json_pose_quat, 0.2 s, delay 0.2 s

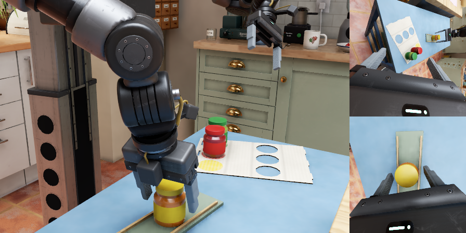R 437 -456 54, 3 34 -94, 100 -10 0, 80. L 503 94 224, 16 -71 -69, -53 -65 55, 110. Base. Camera 655 -999 396, -34 89 -31, 93 36 1
{"right": {"position": [0.437, -0.456, 0.054], "rotation": [0.118, -0.730, -0.661, -0.128], "gripper": 0.080}, "left": {"position": [0.503, 0.094, 0.224], "rotation": [0.352, 0.891, -0.225, 0.177], "gripper": 0.110}, "base": [0.000, 0.000, 0.000]}

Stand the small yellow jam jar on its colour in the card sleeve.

{"right": {"position": [0.437, -0.457, 0.051], "rotation": [0.116, -0.730, -0.661, -0.128]}, "base": [0.000, 0.000, 0.001]}
